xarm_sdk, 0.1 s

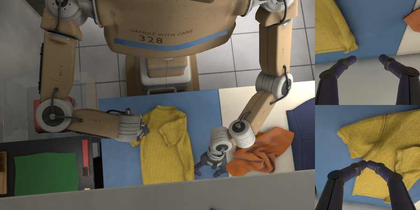R 382 -142 899, 17 4 -98, -25 97 0, 0, tips 0 -8 144, 0 5 145. L 555 119 915, 58 -9 -81, 16 99 0, 44, tips 0 31 146, 0 -30 147. Base. Camera 395 -70 1972, -12 1 -99, 8 100 0
right.set_servo_cartesian([382.0, -141.6, 898.8, -179.7, 10.0, -165.6])
right.set_gripper_position(0)
right.move_thumb(0.0, -8.3, 144.2)
right.move_index(0.0, 4.7, 145.0)
left.set_servo_cartesian([555.2, 118.7, 915.0, 179.7, 36.1, 170.8])
left.set_gripper_position(296)
left.move_thumb(0.0, 30.7, 146.3)
left.move_index(0.0, -29.8, 146.9)
base.move(0.0, 0.0, 0.0)

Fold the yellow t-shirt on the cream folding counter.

right.set_servo_cartesian([381.8, -140.6, 899.4, -179.8, 10.0, -165.6])
right.move_thumb(0.0, -8.9, 144.5)
right.move_index(0.0, 5.1, 145.1)
left.set_servo_cartesian([555.2, 118.6, 915.2, 179.7, 36.1, 170.8])
left.set_gripper_position(299)
left.move_thumb(0.0, 31.0, 146.3)
left.move_index(0.0, -30.0, 146.9)
base.move(0.2, 0.1, 0.0)
